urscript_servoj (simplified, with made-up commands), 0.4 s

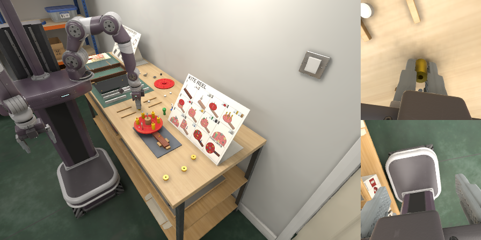R joints -17 16 33 117 0 14 17, 334 -104 100, 0 0 -100, 0 -100 0, 94. L joints 56 23 47 103 -2 6 6, 221 432 27, 0 1 -100, 87 -49 0, 17. Torso joints 725. Base. Camera 1203 45 755, -62 46 -64, 59 81 0
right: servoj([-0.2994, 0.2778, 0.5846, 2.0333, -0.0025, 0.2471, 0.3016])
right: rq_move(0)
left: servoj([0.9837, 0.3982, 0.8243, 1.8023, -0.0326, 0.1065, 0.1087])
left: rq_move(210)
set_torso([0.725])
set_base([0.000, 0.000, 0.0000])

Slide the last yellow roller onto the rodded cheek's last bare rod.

right: servoj([-0.2987, 0.2773, 0.5850, 2.0340, -0.0020, 0.2463, 0.3005])
left: servoj([0.9832, 0.3476, 0.8073, 1.8391, -0.0262, 0.1347, 0.1027])
left: rq_move(254)
